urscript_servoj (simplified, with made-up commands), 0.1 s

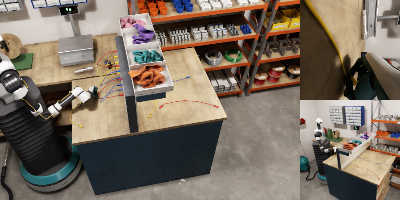R joints 9 10 98 48 -59 -100, 551 -192 6, 73 -6 -68, 15 99 7, 1, tips 17 35 106, 19 57 108, 6 46 62, -10 43 56, -22 42 51. Torso joints 407. Base. Camera -43 -1785 1691, 39 56 -73, 80 -60 -3
servoj([0.1630, 0.1663, 1.7081, 0.8308, -1.0301, -1.7482])
rq_move(253)
set_thumb([0.017, 0.035, 0.106])
set_index([0.019, 0.057, 0.108])
set_middle([0.006, 0.046, 0.062])
set_ring([-0.010, 0.043, 0.056])
set_little([-0.022, 0.042, 0.051])
set_torso([0.407])
set_base([0.000, 0.000, 0.0000])

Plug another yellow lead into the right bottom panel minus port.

servoj([0.1620, 0.1668, 1.7077, 0.8304, -1.0289, -1.7495])
rq_move(254)
set_thumb([0.020, 0.045, 0.101])
set_index([0.022, 0.045, 0.100])
set_middle([0.007, 0.046, 0.062])
set_ring([-0.010, 0.043, 0.055])
set_little([-0.022, 0.043, 0.051])
